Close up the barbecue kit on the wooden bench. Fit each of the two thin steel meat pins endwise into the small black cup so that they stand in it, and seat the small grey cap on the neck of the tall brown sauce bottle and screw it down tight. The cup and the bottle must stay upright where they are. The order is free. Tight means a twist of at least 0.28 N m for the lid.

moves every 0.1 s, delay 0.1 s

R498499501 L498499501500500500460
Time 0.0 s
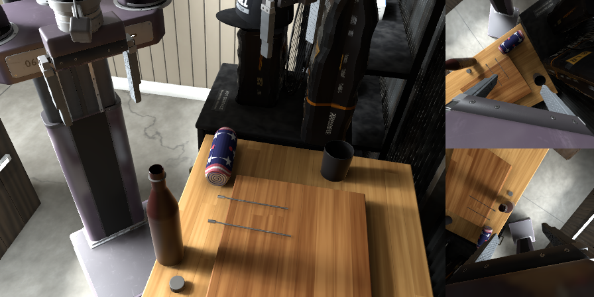C543 R452602381500600500416500446110e404513418 L538602436500600500584500554110e487515470

L496506499501499499460
L493517495502497497460
L490530492504495495460
L487539489505493494460
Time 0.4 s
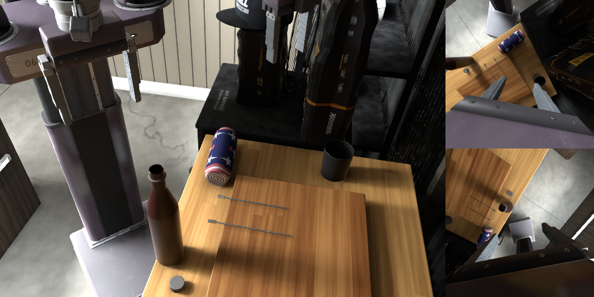C543 R452602381500600500416500446110e404513418 L536607435503600502583497556056e487515469

L485544488506492492476
L483546487506492491500
L482545488505492490500
L482544488505492488500
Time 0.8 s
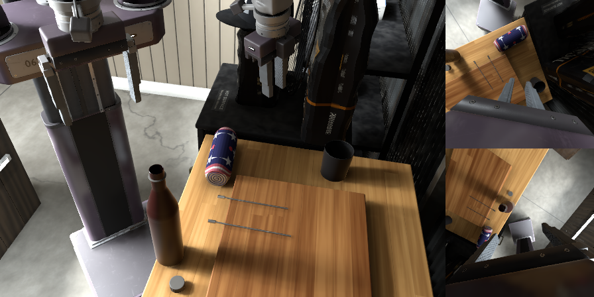C543 R452602381500600500416500446110e404513418 L531627429513598513574482564029e486520459

L482544488504493487500
L481544487503493486500
L480543487502493485500
R499500500 L480542487501494483500
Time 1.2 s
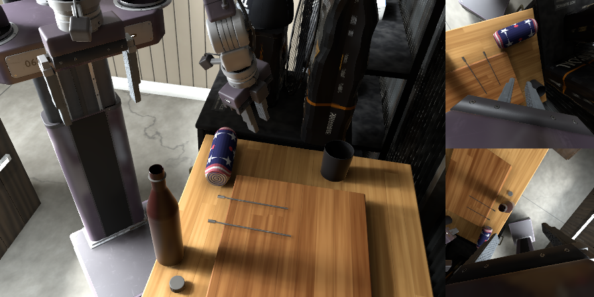C543 R452602381500600500416500446110e404513419 L523647424530593522562464570029e483531445

L479540487500494482500
L478539488499495482500
L478538488497496482500
L478536488495496482500
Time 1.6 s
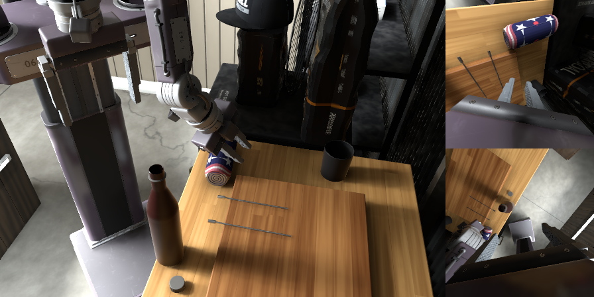C543 R452602380500600500416500446110e404513418 L514664418551582526545449573029e473549430

L477534489494497482500
L475533489493498483500
L474532490492499484500
L474531491491500484500
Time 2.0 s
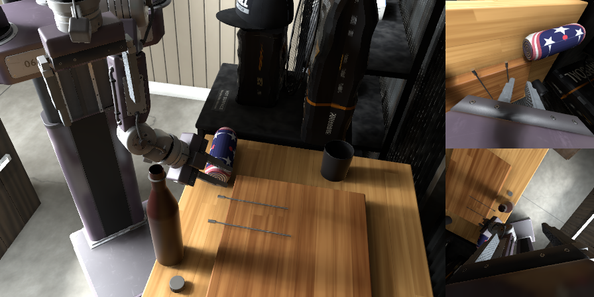C543 R452602381500600500416500446110e404513418 L504680413570568522528445579029e457572422

L478525493492501487500
L483518495493501491500
L490510498495501495500
L496505500
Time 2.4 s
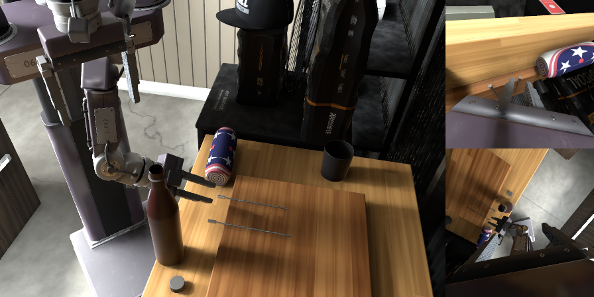C543 R451602380500600500416500446110e404513418 L496689410581556516519450584029e444592425

hold
L500500500500500500500
L500499500
hold
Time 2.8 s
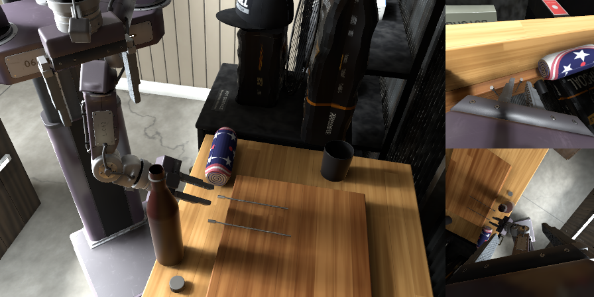C543 R452602380500600500416500446110e404514418 L495690409582556515519450585029e443594426

hold
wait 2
L500498502
hold
hold
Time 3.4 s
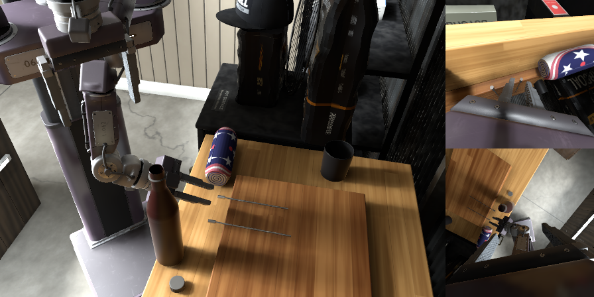C543 R452602380500600500416500446110e404514418 L495690409582556515519450585029e443594426

L501500502
L508504504
L515508506
L518509505
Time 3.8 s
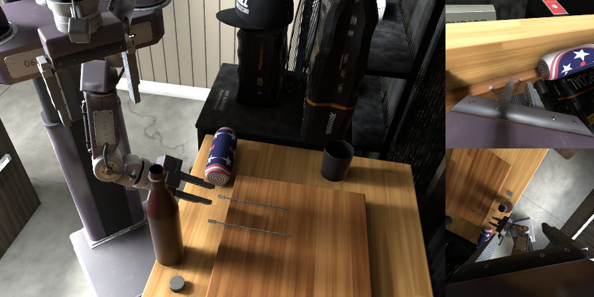C543 R451602380500600500416500446110e404514418 L497691410582556515519450585029e444595426

L517509505
L513508504
L509506503
L505503502
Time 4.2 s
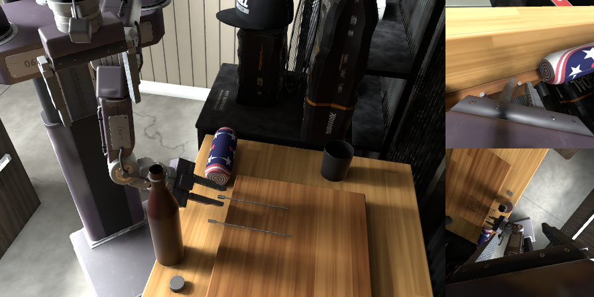C543 R452602380500600500416500446110e404514418 L504695412582556515519450585029e449598427

L503501501
hold
L500500501
L500500501500500500472
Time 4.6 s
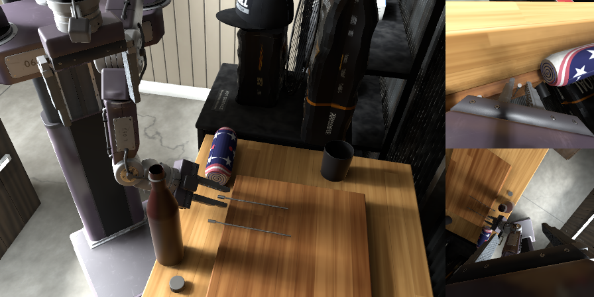C543 R452602381500600500416500446110e404513418 L505696412582556515519450585029e450599427

hold
hold
hold
hold
hold
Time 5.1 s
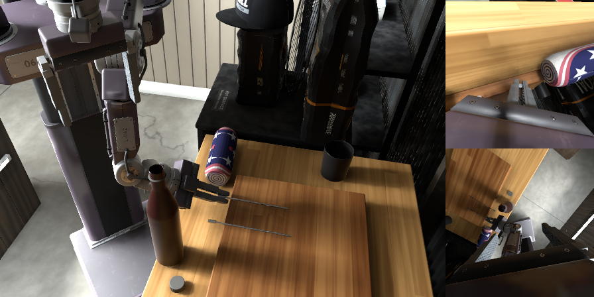C543 R452602380500600500416500446110e404514418 L505696412582556515519450585008e450600427

L496486500
L495473500502501501500
L503468500508503502500
L515470501514505503500
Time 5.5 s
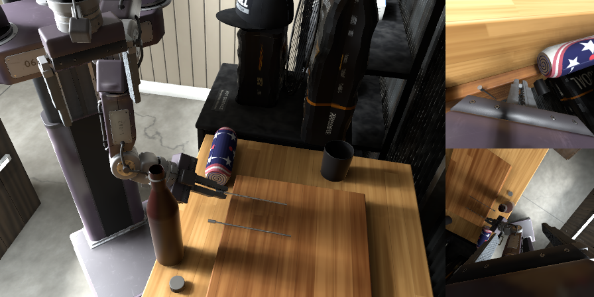C543 R452602380500600500416500446110e404513418 L504689412581556514521448583008e449593425

L523475502516507504500
L527479504517507505500
L528481505517507505500
L528481507517508505500
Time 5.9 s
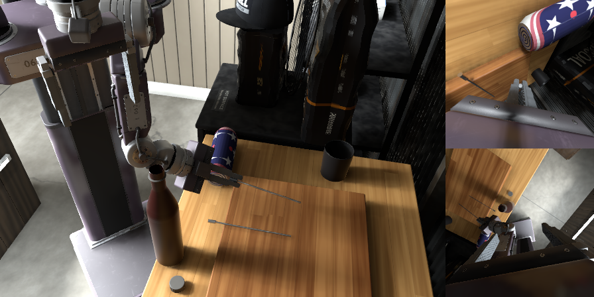C543 R452602380500600500416500446110e404514418 L514679412579558520533432566008e457581423

L528481509516508506500
L528480510516508506500
L528480511516508506500
L528480513516508506500
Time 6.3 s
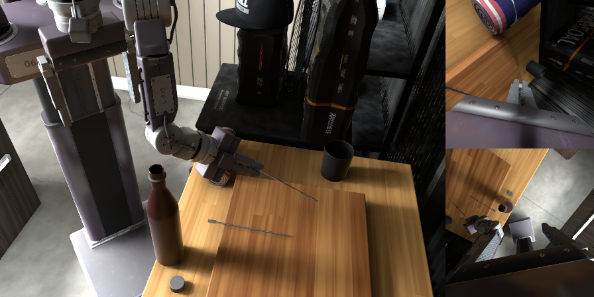C543 R452602381500600500416500446110e404513418 L527671416576560525547423543008e467573424

L528480515516509506500
L528480516516509506500
L527480518516508506500
L526480519516509506500
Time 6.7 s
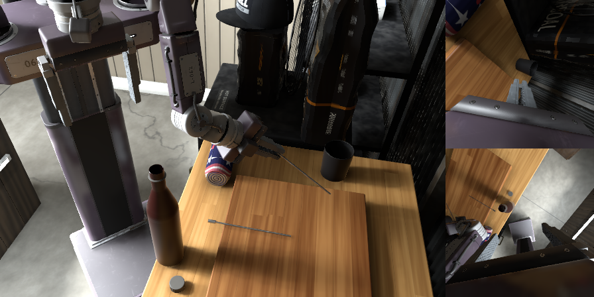C543 R452602381500600500416500446110e404513418 L539663422573562530559421518008e477565427

L525479521516509507500
L525479523516509507500
L524479524515509507500
L523479525515509507500
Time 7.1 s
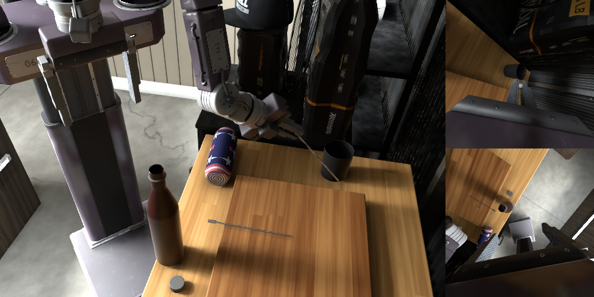C543 R452602381500600500416500446110e404513418 L550655431571562534568427491008e486557433

L522479527515508508500
L521479528515509508500
L519480530515509508500
L518480529514508507500
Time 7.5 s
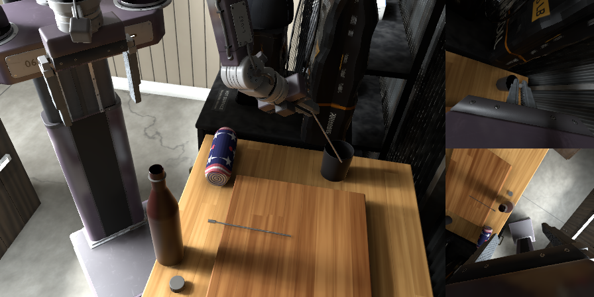C543 R452602381500600500416500446110e404513418 L560646443568563538574441467008e493549440

L514484523511507506500
L509488516508505504500
L504493509505502502500
hold
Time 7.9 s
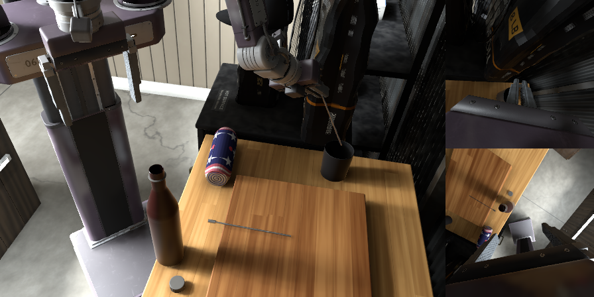C543 R452602381500600500416500446110e404513418 L566640451566563541575453453008e497543447

hold
hold
hold
hold
hold
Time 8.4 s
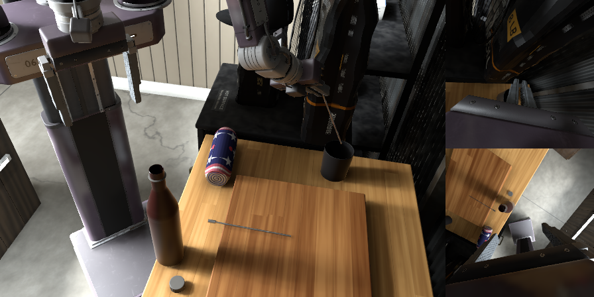C543 R452602381500600500416500446110e404513418 L566640452566563542575454452008e497543447

hold
L498498500
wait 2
L498499501
hold
L499501501
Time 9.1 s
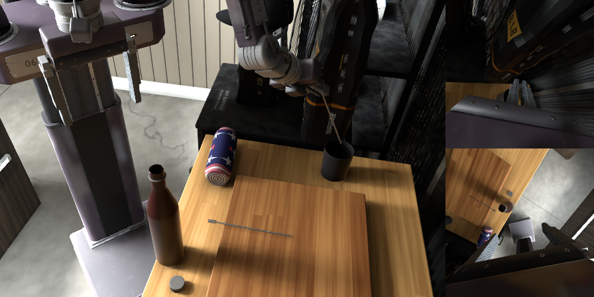C543 R452602381500600500416500446110e404513418 L566640452566563542575454452008e497543447

L501510500
L503520499
L504529498
L505534497
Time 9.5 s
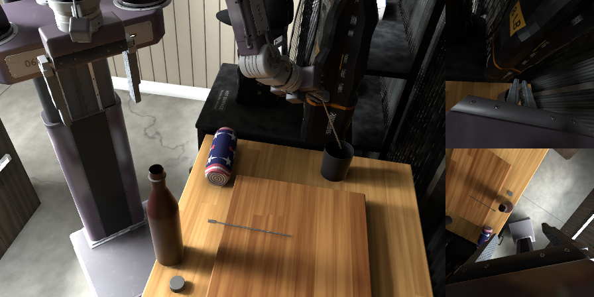C543 R452602381500600500416500446110e404513418 L567646451566562543575454452008e499547446

L506537497
L506535498
R498499501 L504528499
L502519499
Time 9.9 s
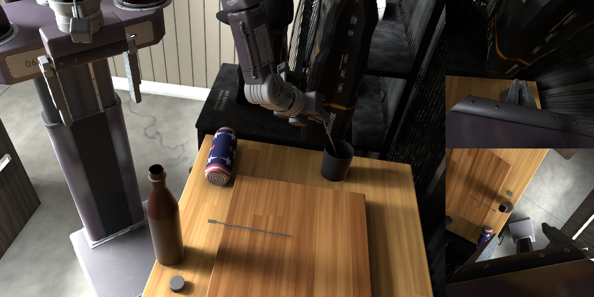C543 R452602381500600500416500446110e404513418 L570662450565562543575454453008e502562444

L500511499
L499505499500501500526
hold
L499499500
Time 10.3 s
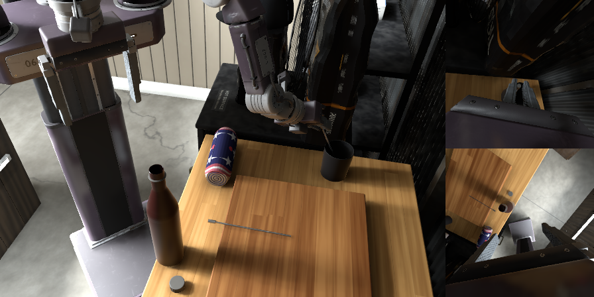C543 R452602381500600500416500446110e404513418 L571666450566562542575454452031e502569444

hold
hold
hold
L492488497
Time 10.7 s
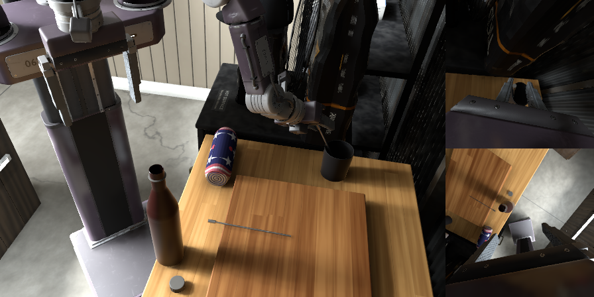C543 R452602381500600500416500446110e404513418 L571666450566562542574454452034e503569444

L483479491500501500494
L471480483500506499500
L462489476500511499500
L458501473500515499500
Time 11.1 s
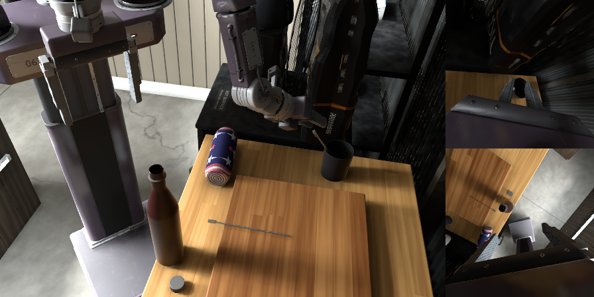C543 R452602381500600500416500446110e404513418 L562660444569562538571453447028e498561441

L458512473500518499500
L458518473500519499500
L458519473499519499500
L458519473499519499500
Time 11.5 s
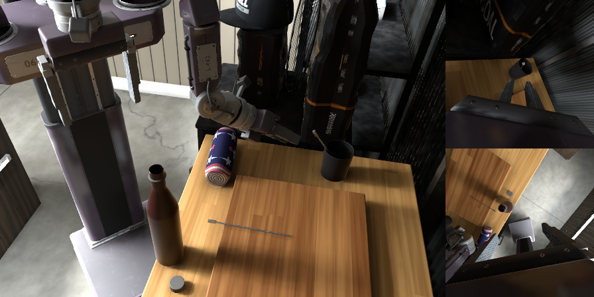C543 R452602381500600500416500446110e404513418 L545665432577561518554452431028e487561433

L457518473500519499500
L457518473500520499500
L457518473499520499500
L457519473499520499500
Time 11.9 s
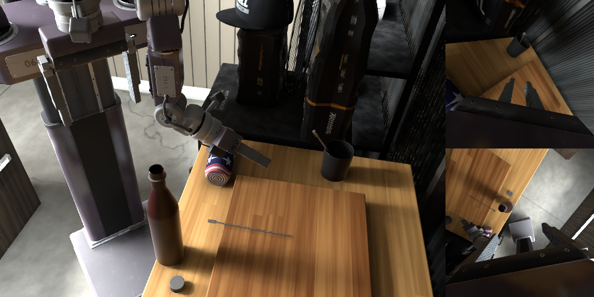C543 R452602381500600500416500446110e404513418 L527673420581559495531451419028e473568426

L457519472500520499500
L457518472500519499500
L456518473500519499500
L456518473499520499500
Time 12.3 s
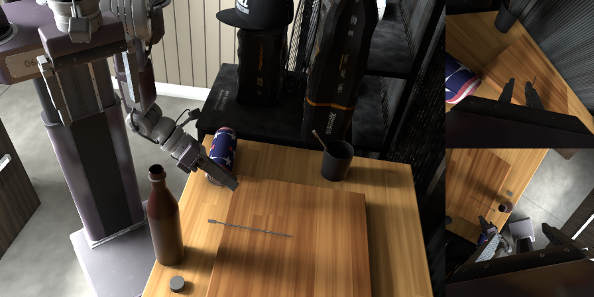C543 R452602381500600500416500446110e404513418 L508681408577557473506450413028e458578423

L458517474499519499500
L467513480500515499500
L477509486500511500500
L488505492
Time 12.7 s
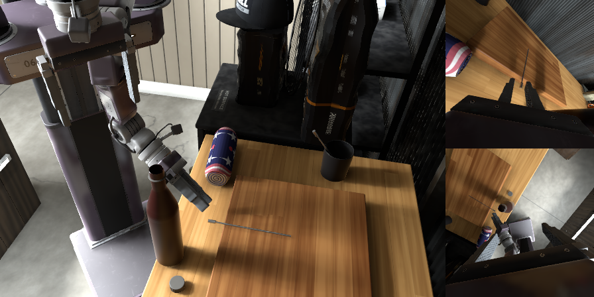C543 R451602380500600500416500446110e404514418 L493688398570555455484450415028e445586424

L496502498500502500500
L499499500500501500500
hold
hold
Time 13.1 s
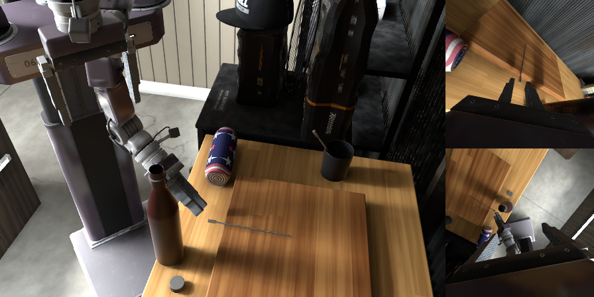C543 R452602380500600500416500446110e404514418 L491689396568556452481450415028e443588424

hold
hold
L500500501
L501500501
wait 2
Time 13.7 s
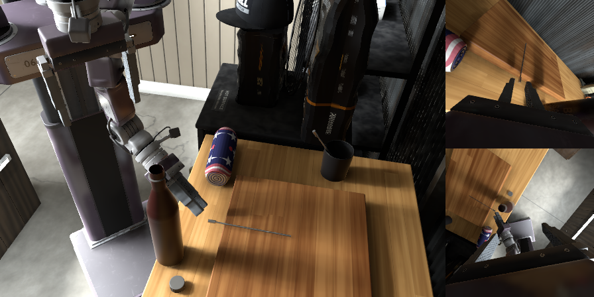C543 R452602380500600500416500446110e404514418 L491689396568556452481450415028e444588424

hold
L507504497
L513509492
L515511490
L514511491
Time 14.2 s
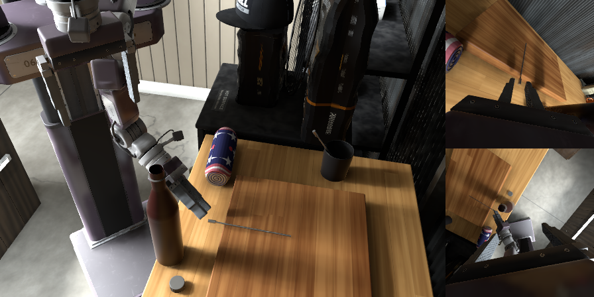C543 R451602381500600500416500446110e404514418 L494691394568555452481450415028e447590424

L511509493
L507506495
L504503497
L502502499
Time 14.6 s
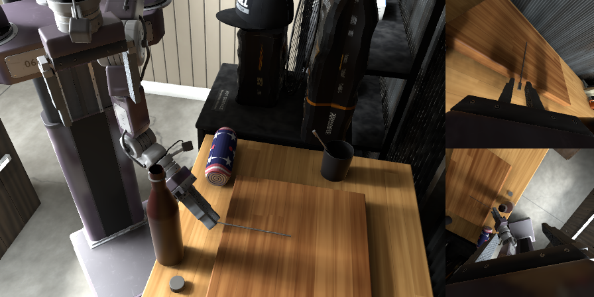C543 R452602380500600500416500446110e404513418 L499695391568556452481450415028e452594425

hold
hold
L500499501500500500472
hold
hold
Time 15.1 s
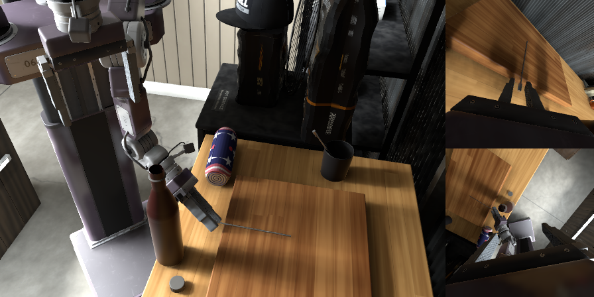C543 R452602380500600500416500446110e404513418 L499696390568556452481450415028e453594426

hold
hold
hold
L497487503499500500500
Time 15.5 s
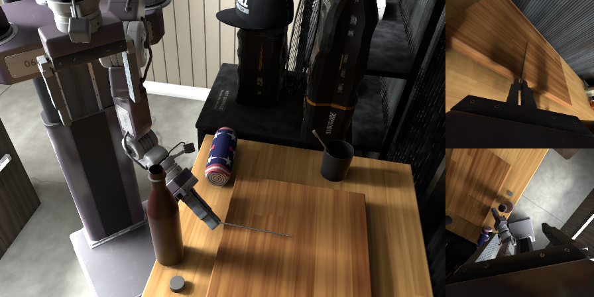C543 R452602381500600500416500446110e404513418 L500696390568556452481450415008e453594426

L496475506498498500500
L502469509495494501500
L511468510491490502500
L519472510488487502500
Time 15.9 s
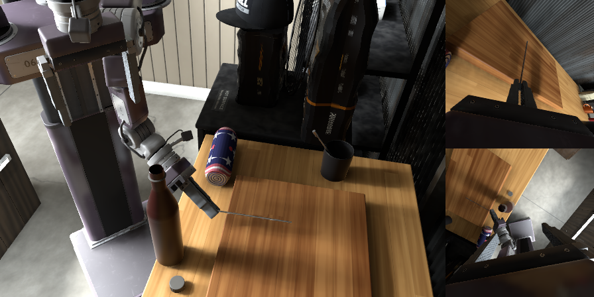C543 R452602380500600500416500446110e404513418 L500686393569554453486445417008e452587424

L523478510487486502500
L523481510487486502500
L522481509487486503500
L522481509488486503500
